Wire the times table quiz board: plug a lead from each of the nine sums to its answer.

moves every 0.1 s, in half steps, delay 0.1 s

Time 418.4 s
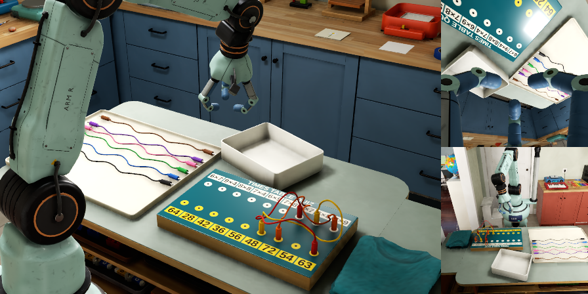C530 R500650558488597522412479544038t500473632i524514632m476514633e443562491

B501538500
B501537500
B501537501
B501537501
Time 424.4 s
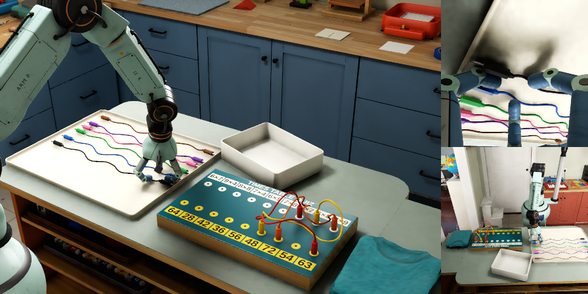C530 R455719593488597522413479544038t500473632i524514632m476514633e423586548

R487500475
R487500475
R491498484
R497496495t500506500i496497500m504498500
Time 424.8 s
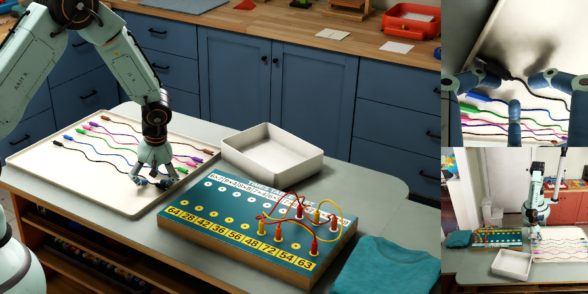C530 R452719588488597522413479544038t500473632i524514632m476514633e422584546

R501490497494502494500
R503486494486506487500i496498500m504498500
R505488488478510480500t500498500i499500500m501500500
R508492486471512472500t500503497i493496496m507496496
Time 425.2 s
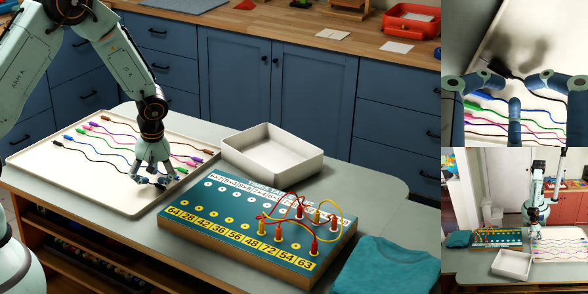C530 R453717587495599515413489548029t500478632i520511632m480512633e419582545

R508494486469512469500t500502500i498499500m502498500
R510496485466514466500t500505498i492495496m508495496
R511500483464516463500t500500502i501501502m499500502
R514502483464516463500t500504498i494497497m506497497
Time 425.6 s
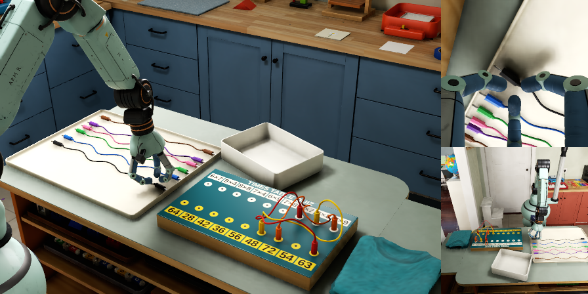C530 R456716582519598491419521555019t500481631i514508630m486508630e413581550

R513502486468514465500t500499501i503502502m497502502
R510500490477510474500t500499501m497502502
R504500495488506486500
Rt500499501
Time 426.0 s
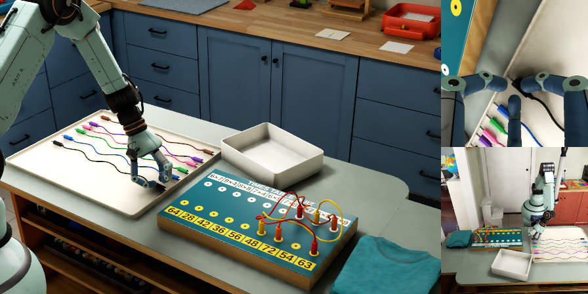C530 R459715580538587470432549555021t500481632i516509632m484509632e410586558

Ri501500501
hold
R501500502
R498502505498502501500
R496502509498504501500
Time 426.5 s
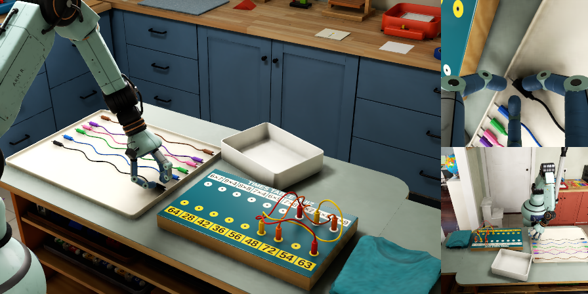C530 R459715580539587469433550555024t500480633i517510633m483510633e410586559

R498504508
R500508504
R500512500
R500512500
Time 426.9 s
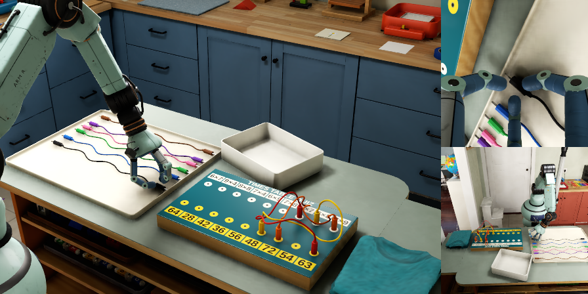C530 R458717581538587467434550556024t500480633i517510633m483510633e410588560

R500508500
R500506500
R500506500
R500508500
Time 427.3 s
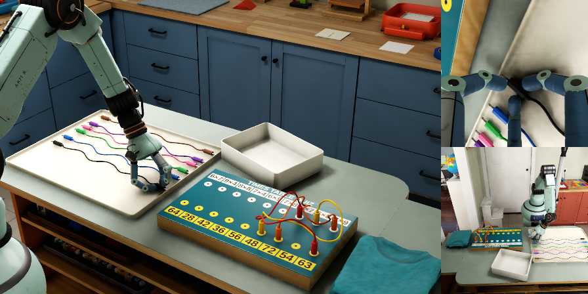C530 R458719581538587467434550556024t500480633i517510633m483510633e411589561

R500508500
R500500500
R502498499i500502501
hold
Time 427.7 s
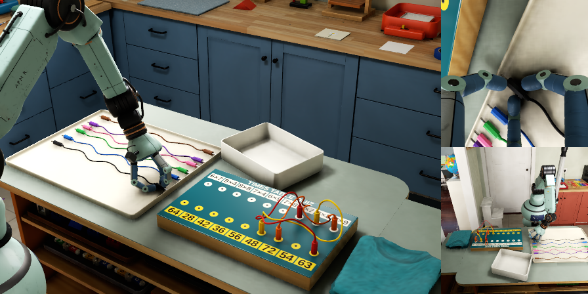C530 R458719581538587468434550556023t500480633i517509632m483510632e411590561

hold
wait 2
R500502500t500501500i499500500
Rt500503498i496498498m504498498
Rt500506496i492495495m508495495
